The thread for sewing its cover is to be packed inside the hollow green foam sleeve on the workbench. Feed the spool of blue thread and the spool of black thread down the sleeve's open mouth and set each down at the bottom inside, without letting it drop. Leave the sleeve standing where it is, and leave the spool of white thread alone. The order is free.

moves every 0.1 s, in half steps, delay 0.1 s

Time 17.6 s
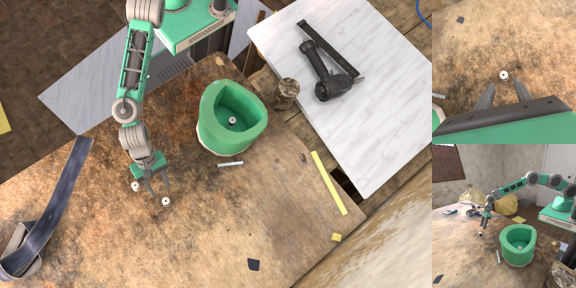C570 R477810316524589460414501449048e467714428

R502498499
hold
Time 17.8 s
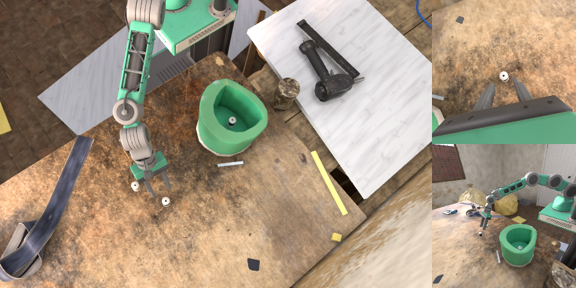C570 R477809315524588460414500449048e467714428

R503504498
R509516485
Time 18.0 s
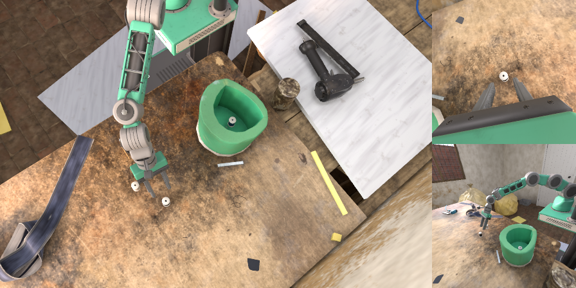C570 R477810315524588460414500449048e467715428

R515532473
R518546471
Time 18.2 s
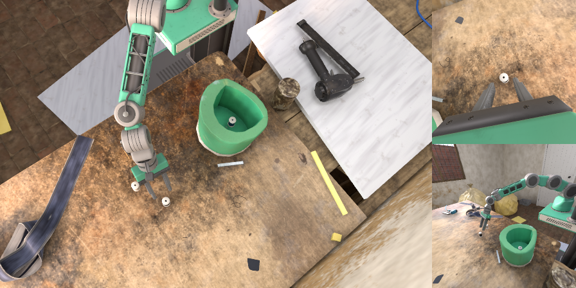C570 R479813313524588460414500449048e467720426

R518548471
R515542476
